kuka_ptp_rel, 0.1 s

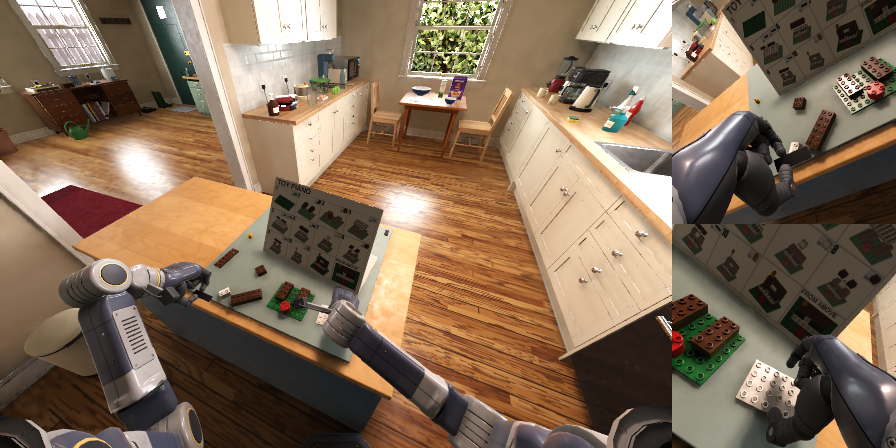R joints 19 19 -71 98 -13 -81 73, 447 3 907, 5 19 -98, 96 -27 0, 37, tips 15 11 113, 15 83 114, 6 43 74, -10 40 66, -21 39 60. L joints 43 24 -8 104 32 -101 -39, 450 361 1015, 0 0 -100, -96 30 0, 4, tips 17 -32 107, 18 -59 108, 6 -44 67, -10 -42 59, -22 -41 54. Torso joints 685. Base. Camera 117 0 1554, 75 -1 -66, -1 -100 0

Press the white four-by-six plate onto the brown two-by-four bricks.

R: PTP_REL {A1 0.56, A2 0.02, A3 -0.92, A4 -1.20, A5 -0.11, A6 1.23, A7 0.72}
R: GRIP(36.8)
L: GRIP(0.2)
